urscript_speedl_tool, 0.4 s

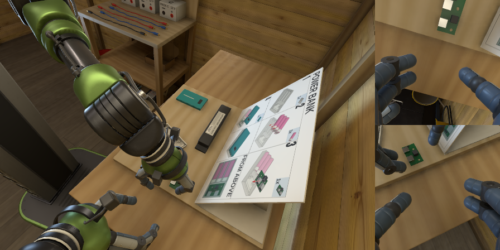R -65 431 101, 60 71 37, 61 -11 -78, 62, tips 0 -40 146, 12 39 147, -12 39 147. L -17 441 173, 0 100 1, 95 0 -31, 50, tips 0 34 145, 12 -32 146, -12 -32 146. Base. Camera 555, 6 77 63, 100 -8 0

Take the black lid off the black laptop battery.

speedl(in_tool([0.003, -0.002, 0.002, 0.00, 0.00, 0.00]), a=5) # right
rq_move(129) # right
set_thumb([0.000, 0.000, 0.000]) # right
set_index([0.000, 0.000, 0.000]) # right
set_middle([0.000, 0.000, 0.000]) # right
speedl(in_tool([0.005, 0.000, 0.000, 0.00, 0.00, 0.00]), a=5) # left
rq_move(154) # left
set_thumb([0.000, 0.000, 0.000]) # left
set_index([0.000, 0.000, 0.000]) # left
set_middle([0.000, 0.000, 0.000]) # left
set_base([0.027, 0.210, -0.106])
